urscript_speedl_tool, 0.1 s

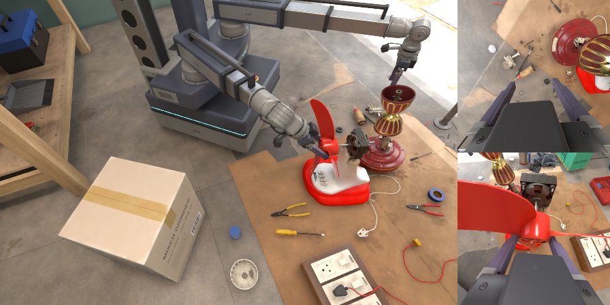R 250 715 503, 64 76 3, 4 1 -100, 62. L 624 772 857, 0 100 0, -44 0 -90, 80. Camera 1060, -8 81 58, 99 10 0

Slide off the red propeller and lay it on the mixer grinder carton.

speedl(in_tool([-0.055, -0.001, -0.046, 0.00, 0.00, 0.00]), a=5) # right
rq_move(88) # right
speedl(in_tool([0.000, 0.000, 0.000, 0.00, 0.00, 0.00]), a=5) # left
rq_move(0) # left
